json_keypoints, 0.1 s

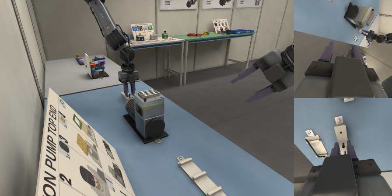R 245 -264 52, 0 0 -100, 93 -38 0, 26. L 300 283 227, 0 -71 -71, 0 -71 71, 58. Base. Camera 854 408 434, -67 -61 -42, -66 75 -3
{"right": {"points": [245.2, -264.3, 171.6, 224.1, -255.5, 51.6, 266.6, -272.9, 51.6]}, "left": {"points": [299.9, 367.8, 312.3, 300.2, 255.5, 255.0, 300.3, 310.4, 200.0]}, "base": [0.0, 0.0, 0.000]}

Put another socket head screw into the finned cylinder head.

{"right": {"points": [245.3, -265.4, 171.6, 236.2, -261.4, 51.6, 254.7, -269.0, 51.6]}, "left": {"points": [300.1, 367.9, 312.1, 300.3, 255.5, 254.8, 300.5, 310.4, 199.9]}, "base": [0.1, 0.0, 0.000]}
